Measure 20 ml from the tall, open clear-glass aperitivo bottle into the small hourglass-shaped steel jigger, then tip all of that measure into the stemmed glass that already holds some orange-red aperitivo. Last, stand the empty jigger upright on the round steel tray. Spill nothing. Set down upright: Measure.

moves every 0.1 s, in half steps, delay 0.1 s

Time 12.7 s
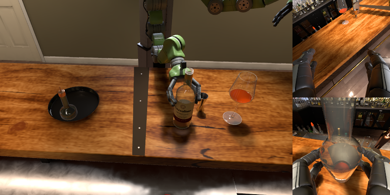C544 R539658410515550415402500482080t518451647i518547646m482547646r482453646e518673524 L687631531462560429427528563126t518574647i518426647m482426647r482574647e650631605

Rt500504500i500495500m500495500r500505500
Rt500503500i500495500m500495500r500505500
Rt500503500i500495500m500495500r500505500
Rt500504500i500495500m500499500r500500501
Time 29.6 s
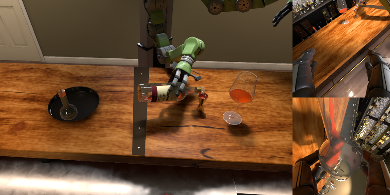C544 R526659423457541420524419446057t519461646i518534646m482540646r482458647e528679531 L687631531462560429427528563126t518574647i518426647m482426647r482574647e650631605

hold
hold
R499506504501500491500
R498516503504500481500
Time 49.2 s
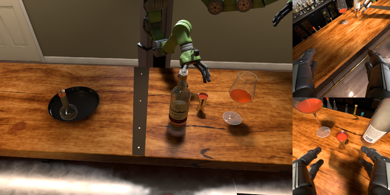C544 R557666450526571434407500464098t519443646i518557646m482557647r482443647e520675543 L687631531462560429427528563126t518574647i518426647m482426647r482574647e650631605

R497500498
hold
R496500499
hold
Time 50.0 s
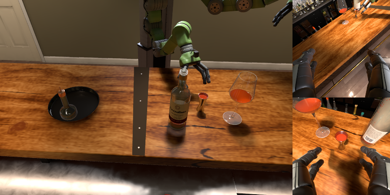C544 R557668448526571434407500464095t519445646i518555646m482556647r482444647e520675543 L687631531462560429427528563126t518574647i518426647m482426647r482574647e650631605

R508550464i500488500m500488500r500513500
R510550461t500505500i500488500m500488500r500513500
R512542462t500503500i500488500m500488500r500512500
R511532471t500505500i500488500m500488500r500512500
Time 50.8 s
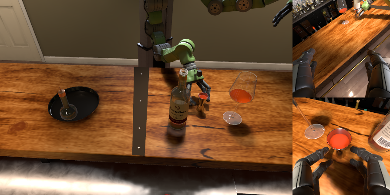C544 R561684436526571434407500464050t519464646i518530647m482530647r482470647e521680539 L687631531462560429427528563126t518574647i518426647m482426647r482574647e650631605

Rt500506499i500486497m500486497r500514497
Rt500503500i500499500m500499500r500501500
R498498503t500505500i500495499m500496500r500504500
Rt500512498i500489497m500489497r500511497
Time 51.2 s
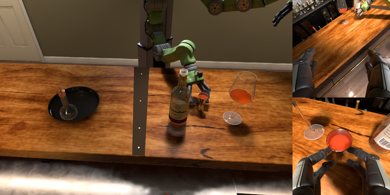C544 R561684435526571434407500464036t519471646i518523645m482523645r482477645e522680538 L687631531462560429427528563126t518574647i518426647m482426647r482574647e650630605

Rt500501501i500504501m500504501r500497501
R499500502t500502500i500499501m500498501r500502501
Rt500504501i500497502m500497502r500503502
R500500500t500511501i500490501m500490501r500510501
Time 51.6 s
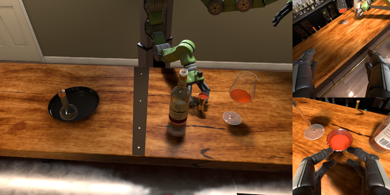C544 R561684435526571434407500464031t519475646i518522646m482522646r482478646e522680539 L687631531462560429427528563126t518574647i518426647m482426647r482574647e650630605

Rt500511500i500494500m500495500r500506500
R497500500t500504500i500495500m500495500r500505500
Rt500503498i500494498m500495498r500504498
Rt500509496i500484493m500486494r500513494
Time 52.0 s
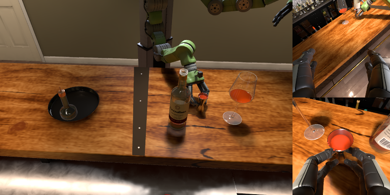C544 R561684435526571434407500464017t519483647i518516647m482514647r482486646e522680538 L687631531462560429427528563126t518574647i518426647m482426647r482574647e650630605

Rt500516493i500477489m500479490r500520490
Rt500517492i500475488m500481490r500519490
Rt500518492
R499490502r500515493
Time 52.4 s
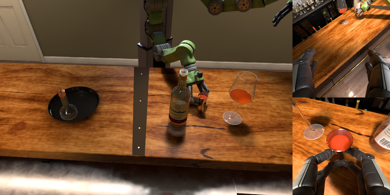C544 R561685435526571434407500464013t519484646i518514646m482505643r482494643e522680539 L687631531462560429427528563126t518574647i518426647m482426647r482574647e650630605

R499472502
R500454500500498500500
R500438497500496500500
R501430488500488500500
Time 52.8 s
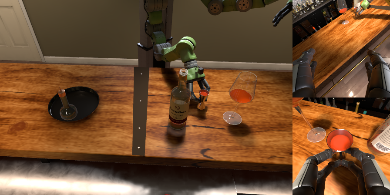C544 R561678435526571434407500463013t519484646i518514646m482505643r482494643e522678537 L687631531462560429427528563126t518574647i518426647m482426647r482574647e650630605

R504428476500478500500
R507428466500472500500
R509432462500468500500
R509432462500468500500
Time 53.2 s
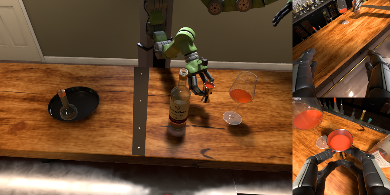C544 R563664429536571439414500449013t519484646i518514646m482505643r482494643e523669527 L687631531462560429427528563126t518574647i518426647m482426647r482574647e650630605

R509434462498468499500
R509432462500466497500
R509434462501466498500
R509432462500468500500
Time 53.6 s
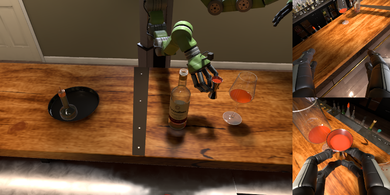C544 R566650421550571450429500429013t519484646i518514646m482505643r482494643e522655514 L687631531462560429427528563126t518574647i518426647m482426647r482574647e650631605

R509434462498468499500
R510438465498470499500
R507444469498474499500
R506454477498478499500
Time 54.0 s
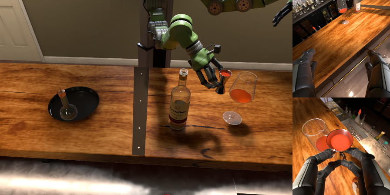C544 R569637413560571463447500415013t519484646i518514646m482505643r482494643e521637501 L687631531462560429427528563126t518574647i518426647m482426647r482574647e650631605

R503466485498484499500
R503478492498490499500
hold
hold
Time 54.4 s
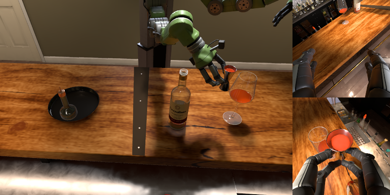C544 R570631410564571469457500410013t519484646i518514646m482505643r482494643e520626496 L687631531462560429427528563126t518574647i518426647m482426647r482574647e650631605

hold
hold
hold
hold
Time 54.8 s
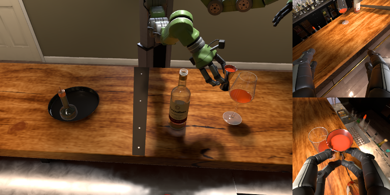C544 R570631410564571469456500410013t519484646i518514646m482505643r482494643e520626496 L687631531462560429427528563126t518574647i518426647m482426647r482574647e650631605

R498498506
hold
hold
R499498504
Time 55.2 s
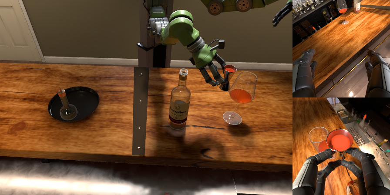C544 R570631410564571469456500410013t519484646i518514646m482505643r482494643e520626496 L687631531462560429427528563126t518574647i518426647m482426647r482574647e650631605

hold
hold
hold
hold
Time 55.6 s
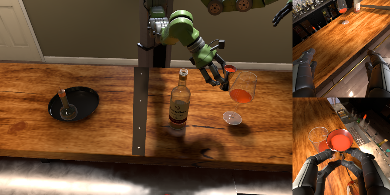C544 R570631410564571469456500410013t519484646i518514646m482505643r482494643e520626496 L687631531462560429427528563126t518574647i518426647m482426647r482574647e650631605

hold
R506506509497500508500
R515518513494500515500
R525532517491500523500
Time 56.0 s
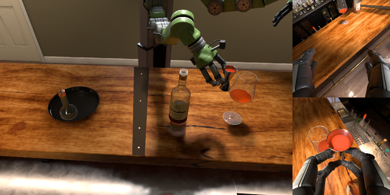C544 R571633410561572468456497410013t519484646i518514646m482505643r482494643e521627496 L687631531462560429427528563126t518574647i518426647m482426647r482574647e650631605

R532538520488500531500
R531526519485500536500
R525506517485500536500
R514484512485500536500
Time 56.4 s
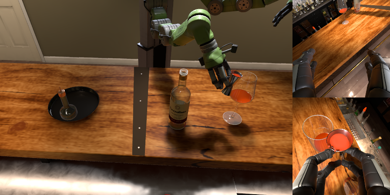C544 R577639413544581461459480411013t519484646i518514646m482505643r482494643e529631499 L687631531462560429427528563126t518574647i518426647m482426647r482574647e650631605

R507470507485500536500
R504468508484500537500
R504472508485502539500
R504476505486502537500
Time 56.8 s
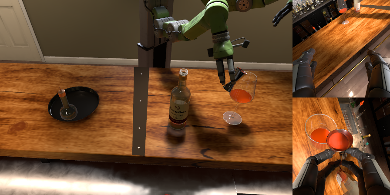C544 R578635414522585452467460414013t519484646i518514646m482505643r482494643e538627501 L687631531462560429427528563126t518574647i518426647m482426647r482574647e650631605

R504480505485500536500
R502484504484500537500
R501486506484500537500
R501486506485500536500
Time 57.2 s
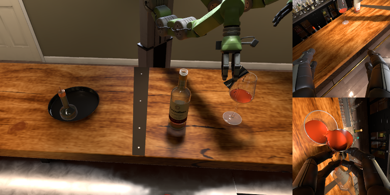C544 R578631414499582443480444419013t519484646i518514646m482505643r482494643e546625504 L688631531462560429427528563126t518574647i518426647m482426647r482574647e650631605

R504488505485500536500
R504488505485500536500
R505486506484500537500
R507484507484500537500
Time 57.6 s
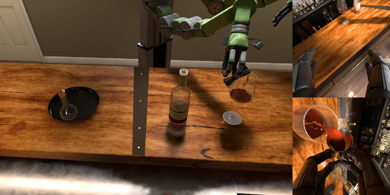C544 R579628414479573435496433426013t519484646i518514646m482505643r482494643e554626507 L687631531462560429427528563126t518574647i518426647m482426647r482574647e650631605

R507484507484500537500
R508484506485500536500
R510484507485500536500
R510484507485500536500
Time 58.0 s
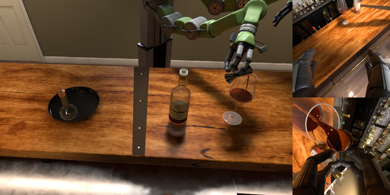C544 R580625415462558428515427434013t519484646i518514646m482505643r482494643e560628510 L688631531462560429427528563126t518574647i518426647m482426647r482574647e650631605

R510484507484500537500
R511484508484500537500
R511486508486500534500
R509488509488500528500
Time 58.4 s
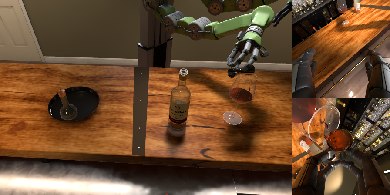C544 R583621416449537423535427441013t519484646i518514646m482505643r482494643e565631514 L688631531462560429427528563126t518574647i518426647m482426647r482574647e650631605

R505490506490500522500
hold
R496498502498500503500
hold
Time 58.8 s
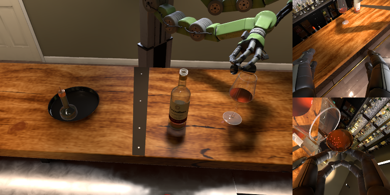C544 R585619417445526421544429445013t519484646i518514646m482505643r482494643e567632516 L688631531462560429427528563126t518574647i518426647m482426647r482574647e650631605

hold
hold
hold
R494498501
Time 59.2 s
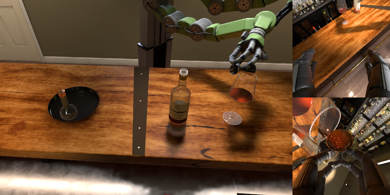C544 R585619417445526421544429446013t519484646i518514646m482505643r482494643e567633516 L688631531462560429427528563126t518574647i518426647m482426647r482574647e650631605

R493500500
hold
hold
hold
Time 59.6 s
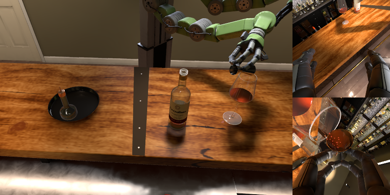C544 R584619416445526421544429446013t519484646i518514646m482505643r482494643e567633516 L688631531462560429427528563126t518574647i518426647m482426647r482574647e650631605

R493498500502500494500
R490498500506500485500
R487496498510500475500
R484496499513500470500
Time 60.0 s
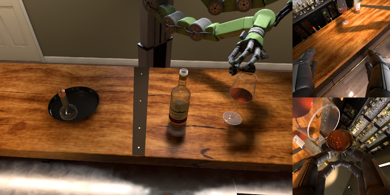C544 R583619416447532422539427444013t519484646i518514646m482505643r482494643e566632515 L688631531462560429427528563126t518574647i518426647m482426647r482574647e650631605

R482496497514500466500
R481498496515500464500
R478498497514502463500
R472502502514504463500
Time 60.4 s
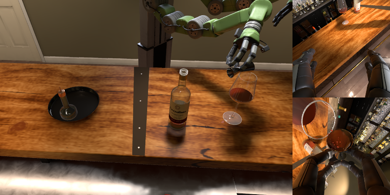C544 R581620415457551426521426436013t519484646i518514646m482505643r482494643e563627512 L688631531462560429427528563126t518574647i518426647m482426647r482574647e650631605

R453506516508508464500
R431512530501514467500
R414516540493518471500
R405518549490522476500
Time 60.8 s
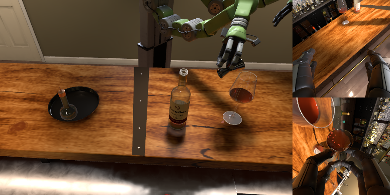C544 R571622419467563430498425434013t519484646i518514646m482505643r482494643e556630510 L688631531462560429427528563126t518574647i518426647m482426647r482574647e650631605

R403520552490526479500
R403522552490526479500
R403522552490526479500
R401522551490526479500
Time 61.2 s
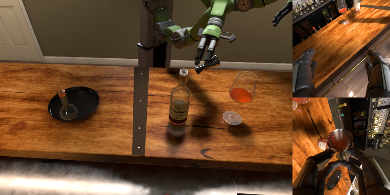C544 R551626430466563430475422442013t519484646i518514646m482505643r482494643e546644515 L687631531462560429427528563126t518574647i518426647m482426647r482574647e650630605

R401522548490528479500
R399524544490528479500
R398524538490528479500
R396526534489528478500
